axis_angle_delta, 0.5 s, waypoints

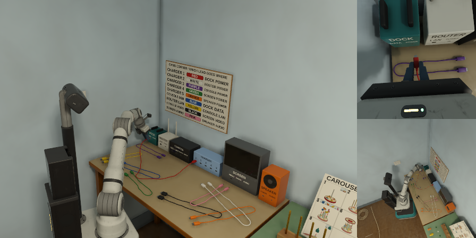R 505 588 82, 41 12 -90, 28 -96 0, 13. Base. Camera -265 -1194 970, 46 81 -36, 87 -49 3

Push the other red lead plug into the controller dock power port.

position: 2.5 1.9 -4.0; rotation: 0.26 -0.16 -0.95 0.6; gripper: 0.7
base: 0.0 0.0 0.0
